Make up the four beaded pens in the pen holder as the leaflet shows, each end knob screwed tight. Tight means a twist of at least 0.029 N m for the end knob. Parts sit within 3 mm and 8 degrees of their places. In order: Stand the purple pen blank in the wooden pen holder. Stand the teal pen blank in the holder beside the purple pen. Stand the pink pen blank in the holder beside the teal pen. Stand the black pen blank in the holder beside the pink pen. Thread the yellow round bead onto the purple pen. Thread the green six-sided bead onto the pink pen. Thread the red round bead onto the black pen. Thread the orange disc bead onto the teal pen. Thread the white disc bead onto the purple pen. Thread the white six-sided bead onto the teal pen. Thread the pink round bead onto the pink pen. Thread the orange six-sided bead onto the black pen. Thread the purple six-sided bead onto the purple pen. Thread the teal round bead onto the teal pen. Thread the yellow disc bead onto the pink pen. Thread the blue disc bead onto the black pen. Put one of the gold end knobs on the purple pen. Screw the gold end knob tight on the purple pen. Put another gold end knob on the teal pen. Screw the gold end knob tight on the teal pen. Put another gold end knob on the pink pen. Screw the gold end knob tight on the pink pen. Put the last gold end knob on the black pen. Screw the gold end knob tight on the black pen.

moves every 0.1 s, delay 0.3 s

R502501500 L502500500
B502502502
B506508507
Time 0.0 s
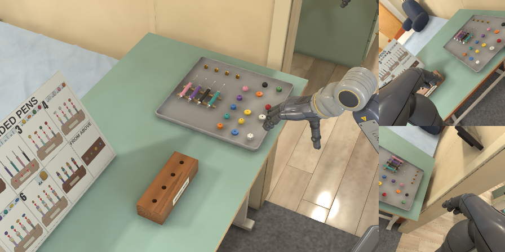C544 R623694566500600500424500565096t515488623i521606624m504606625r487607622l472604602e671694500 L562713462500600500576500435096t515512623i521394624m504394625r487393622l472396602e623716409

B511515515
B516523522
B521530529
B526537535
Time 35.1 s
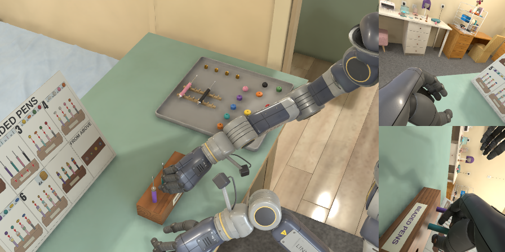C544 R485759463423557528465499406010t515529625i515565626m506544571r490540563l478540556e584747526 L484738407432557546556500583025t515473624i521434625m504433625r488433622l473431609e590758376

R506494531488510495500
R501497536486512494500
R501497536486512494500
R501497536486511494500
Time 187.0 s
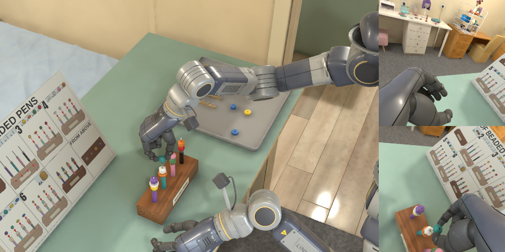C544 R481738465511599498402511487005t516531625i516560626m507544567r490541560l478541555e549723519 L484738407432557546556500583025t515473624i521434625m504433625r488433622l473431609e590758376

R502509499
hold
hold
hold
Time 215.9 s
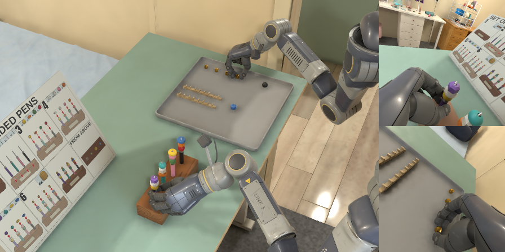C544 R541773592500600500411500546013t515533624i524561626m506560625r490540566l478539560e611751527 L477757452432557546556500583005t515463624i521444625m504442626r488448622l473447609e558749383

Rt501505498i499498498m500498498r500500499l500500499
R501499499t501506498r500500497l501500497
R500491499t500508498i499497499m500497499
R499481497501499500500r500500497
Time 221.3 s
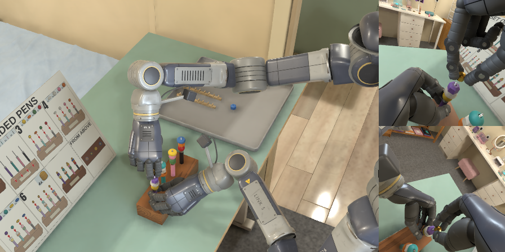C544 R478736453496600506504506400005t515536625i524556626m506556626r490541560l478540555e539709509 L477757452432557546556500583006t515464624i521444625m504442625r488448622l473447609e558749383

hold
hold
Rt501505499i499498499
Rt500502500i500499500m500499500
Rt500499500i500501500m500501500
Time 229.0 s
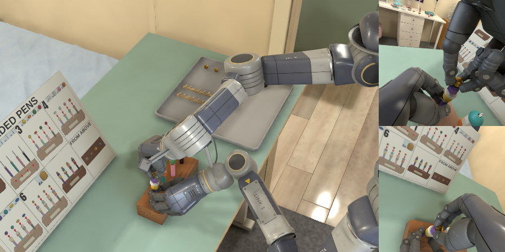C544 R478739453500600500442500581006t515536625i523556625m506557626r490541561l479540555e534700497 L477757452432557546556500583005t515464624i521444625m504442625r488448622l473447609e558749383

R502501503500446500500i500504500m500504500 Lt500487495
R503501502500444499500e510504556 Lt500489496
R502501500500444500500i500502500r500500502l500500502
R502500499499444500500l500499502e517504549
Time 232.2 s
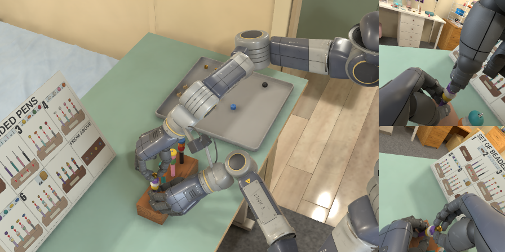C544 R478739453501600500400501491006t515535624i524556625m506555625r490540564l479539557e541700524 L477757452432557546556500583005t515463624i521445625m504442626r488448622l473447609e558749383

R502500500501555499500t500502500i500499500m500499500
R502500500501555499500t500499500i500501500m500501500r500499501l500499501e496491440
R503501500501530499500t500498500i500502500m500502500 Lt501488496i499507497m500507497
R503500500500487500500t500497500i500503500m500503500
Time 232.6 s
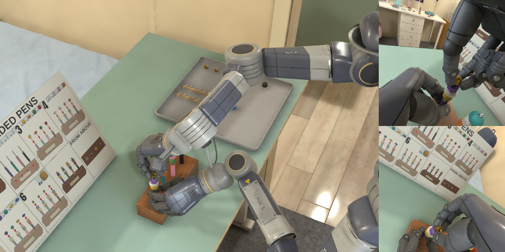C544 R477739453500600499419500559006t515535624i524556625m506555625r490541562l479540556e535698504 L477757452432557546556500583005t515463624i521444625m505442625r488448622l473447609e558749383

R502501502500457500500t501497500i500503500m500503500 Lt500489496i499506497
R502501503500447500500e505502554 L501500502m500506498
R502501502500445499500i500502500m500502500
R502500500500444499500t500501500i500502500m500503500r500500502l500500501e514502553 Lt501488496
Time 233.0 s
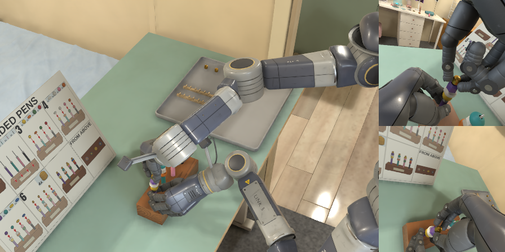C544 R477739452500600500454500589010t514532624i524558625m506557625r491540563l478539557e534697493 L477757452432557546556500583006t516464624i521444625m504442625r488448622l473447609e558749383

R502500500500445500500t500501500l500500502 Lt501486496i500508498m501508497
R502501500499446500500m500502500e518506541 Lt501488496i500507498m501507497
R501501500499448500500i499501500r500500502l501500502e516500534 Lt501490497
R500499501499452500500 Lm500507497
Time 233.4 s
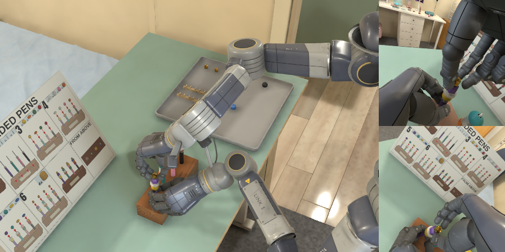C544 R478739453501600501404501527015t515531624i524561625m506560625r491540563l478539557e538698516 L477756452432557546556500583006t515463624i520444625m504442626r488448622l473447609e558749383

R500499501499456500500 Lt501489496
R500500500498458500500
R500500499499458500500e497503493
R500501499500457500500t500505500i500496500m500496500
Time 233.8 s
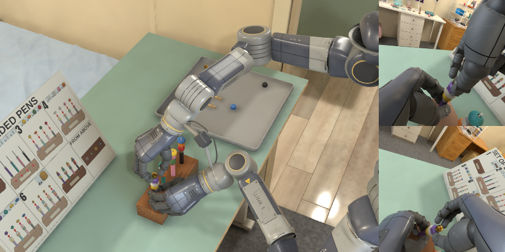C544 R478739453500600502412501452016t515531624i524562625m506562625r491540566l479539559e544699530 L477757452432557546556500583006t515464624i521444625m504442625r488448622l473447609e558749383

R500500500500454500500
R501501500499455500500t500505500i500496500m500495500
R502500499499484501500t500504500i500496500m500495500
R502500500500522501500i500496500m500495500e507501517
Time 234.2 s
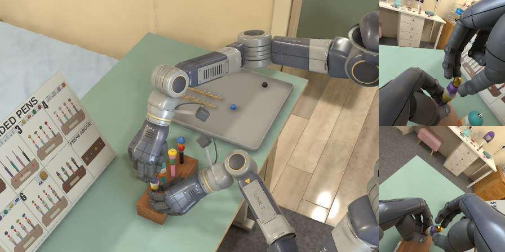C544 R478739453500600501458501409014t515532624i523562625m506561625r491540566l479539559e543701527 L477756452432557546556500583006t515464624i521444625m504442625r488448622l473447609e558749383

R502500502501542500500t500499500i500495500m500501500 Lt501488496
R502501501500545500500t500504499i500499500m500498499 Lt501489497m500506498
R502501499499543500500t501507498i500500499r499501498l500500498 Lt501487496m500507497
R501501499500543500500t501508498i500500499m500496499r500500497 Lt501485495i499508497
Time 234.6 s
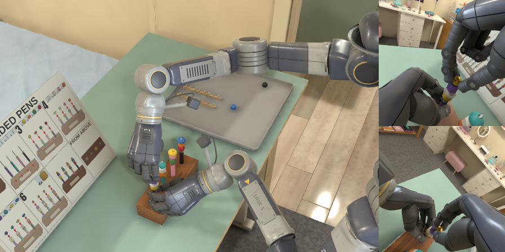C544 R477739453500600500486500401006t515536625i524557625m506557626r491540566l479539559e541702524 L477757452432557546556500583006t515464624i521445625m504442625r488448622l473447609e558749383

R501500499500543500500i499498499m500497499l500500497 Lt502483493i499509496m501508496
R501500499500544500500t501505499r500500497 Lt502483494
R501501499500547500500l500501498 Lm501508497
R501500499500551500500
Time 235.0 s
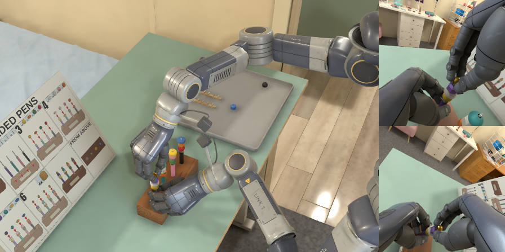C544 R478739453501600501423501436005t515537625i524557625m506557626r490540564l479539558e545700531 L477756452432557546556500583006t515464624i521445625m503442625r488448622l473447609e558749383

R501500499500553500500e482492460
R500500499501555500500t500506498r500501499 Lt501487496i500508497m500508497
R500501500501556500500 Lt501490497i500506498m500507497
R501501500501556500500t500504499i500498500m500498499e489494442 Lt501489496
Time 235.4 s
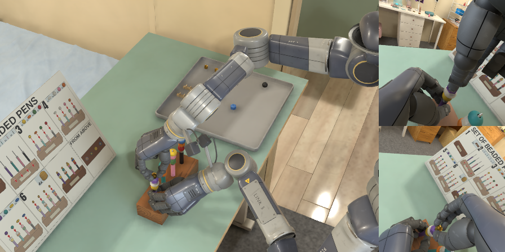C544 R478739453501600499400501501005t515536625i523557625m506556626r490540562l479540556e540698523 L477757452432557546556500583005t515463624i521445625m504442625r488448622l473447609e558749383

R502500500501555499500t500501500i500499500m500499500
R502500500501547499500t500499500i500501500m500501500r500499501
R502501500500509500500t500498500i500503500m500503500
R502501501500469500500t501497500i500504500m500504500e500500532
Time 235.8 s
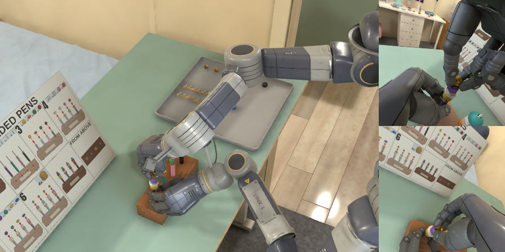C544 R477739453500600499426501567005t515537625i523557625m506556626r490541561l479540555e534696501 L477757452432557546556500583006t515464624i521444625m504442625r488448622l473447609e558749383

R502501503500449500500t501496500i500505500m500505500
R502500503500445500500t500496500i500503500r500500502l500500502
R502501501500444500500t500498500e512502555
R502501499500444500500t500500499r500500503 Lt501487496i499507497
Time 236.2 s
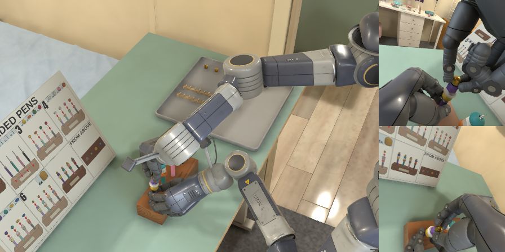C544 R477739452500600500446500584011t515533625i524559626m507559626r490540562l479540555e533695496 L477757452432557546556500583006t516464624i521445625m504442625r488448622l473447609e558749383

R502501500499445500500l500500502e518504546 Lt501485495i499508497m501507497
R502500500499446500500r500500502e517503537
R501499501499450500500e513500526 Lt500489497i500506498m501506498
R501499500499454500500l500499501 Lt500489496
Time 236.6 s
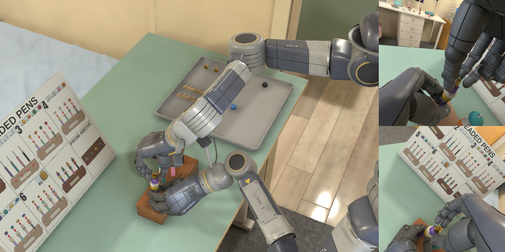C544 R478739453500600501401500517017t515530625i524562626m507562626r490540564l478540557e538697519 L477757452432557546556500583005t515464624i521445625m504442625r488448622l473447609e558749383

R500500500499456500500l501499501 Lt501487496i500507497m500507497
R500500500498457500500 Lt501489496m500507497
R500500500498457500500i500499500m500498500e494504488 Li499506498
R501500499499456500500t499504501i500494500m500494500
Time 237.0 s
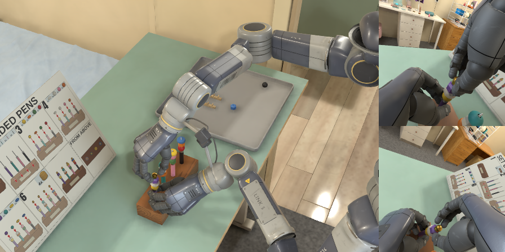C544 R478739453501600501412501452016t516531624i524562626m507562626r490540565l478540559e544698531 L477756452432557546556500583006t515464624i521445625m504442625r488448622l473447609e558749383

R501500499500454501500t499504501
R501501499500467501500t500505500i500494500m500494500
R501500500500503501500t500507499i500494499m500494499
R501500501500534500500t500503499i500498499m500498499e512500526
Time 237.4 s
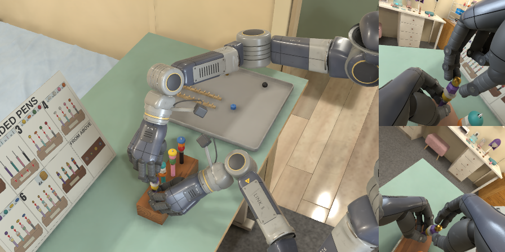C544 R478739453501600500459501409016t516531624i524562626m507561626r490540566l479539560e542700526 L477756452432557546556500583006t515464624i521445625m504442625r488448622l473447609e558749383

R502500502500545500500t500506498i499497498m500498498r500501499l500500499 Lm501506498
R502500501500544500500t501506498i499498499r500500498l500500498
R502500499500543501500r500500497l500500497e505497510 Lt501486495i500507497
R501500498500543500500r500500497 Lt501484495i500509497m500508497
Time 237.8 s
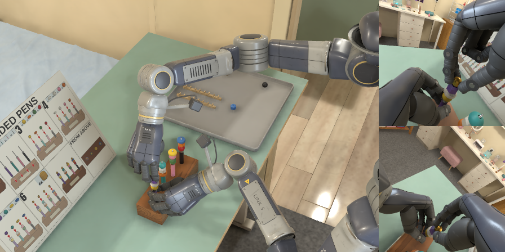C544 R477739453500600500470501405005t514535625i524555626m507555626r490540566l479539560e542701526 L477757452432557546556500583006t515464624i521445625m504442625r488448622l473447609e558749383

R501500498499543500500 Lt501483494i500509496
R501501499500546500500r499501498l500501498 Lt500488496i499506497m500507497
R501501499500549500500e485488475 Lt500490497i499506498
R501500499501552500500
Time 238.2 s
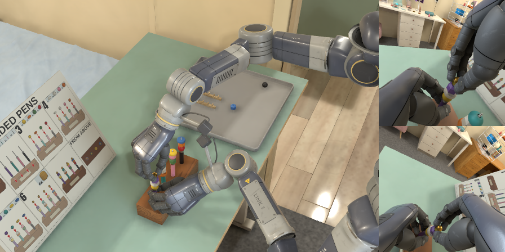C544 R478739453501600500418501443005t514536624i524556626m507556625r491540563l479539557e545699531 L477756452432557546556500583005t515464624i521445625m504442625r488448622l473447609e558749383

R500500500501555500500 Lt501489496
R501500499500556500500e483495446
R501500500500556500500t502505499
R501500500501555499500t501502500i500499500m500499500
